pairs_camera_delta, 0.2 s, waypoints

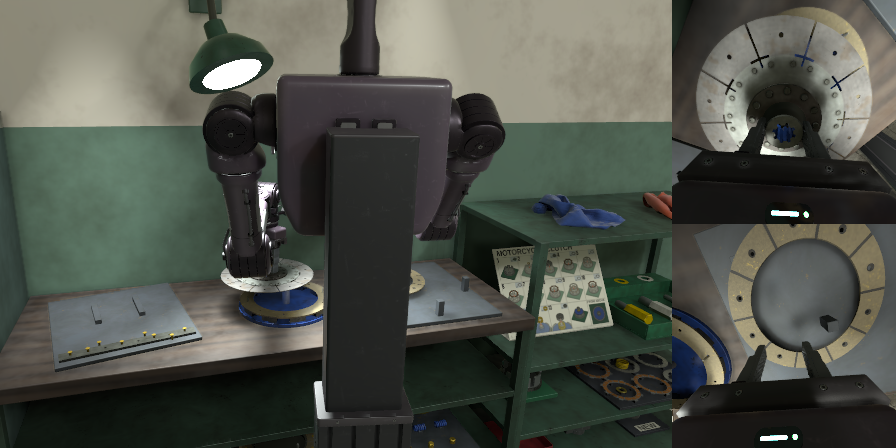R 119 124 1644, -3 96 28, 99 -1 14, 51. L -195 119 1535, -3 96 28, 77 20 -61, 48. Base. Camera 689, 3 -96 -29

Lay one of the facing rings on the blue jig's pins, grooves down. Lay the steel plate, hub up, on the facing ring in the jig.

R: position x=+8 y=+0 z=+2 rotation rx=-0.1 ry=-0.1 rz=+0.3 | L: position x=+2 y=-3 z=+0 rotation rx=+0.2 ry=+0.1 rz=+0.0 grip=-15 | base forward=+0 left=+0 turn_left=+0.0
